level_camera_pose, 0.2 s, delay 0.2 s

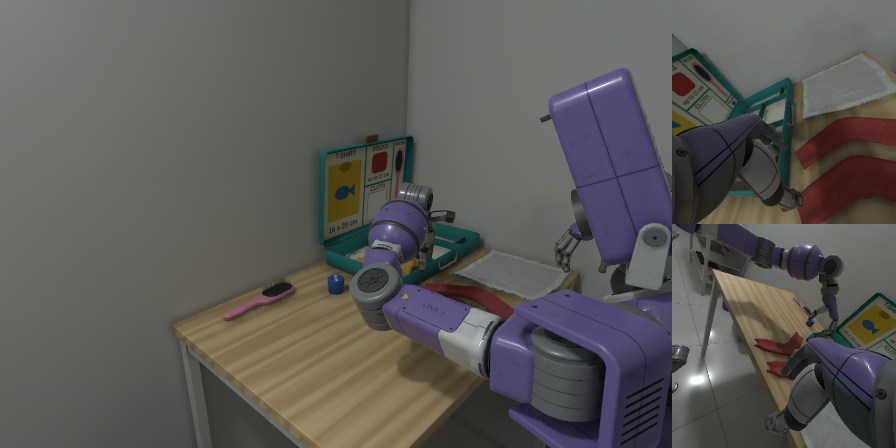R 561 428 895, 0 100 0, -99 0 17, 61, tips 15 9 125, 21 85 126, 4 85 125, -13 86 122. L 223 462 1027, 0 100 0, -34 0 -94, 62, tips 15 -8 125, 21 -85 125, 4 -85 125, -13 -86 121. Base. Camera 581, -1 33 94, 100 2 0
R640607474500600500401500517061t500500500i500500500m500500500r500500500 L556616507500600500466500406062t500500500i500500500m500500500r500500500 B500500500

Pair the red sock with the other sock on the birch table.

L555616507500600500466500406062 B480490513
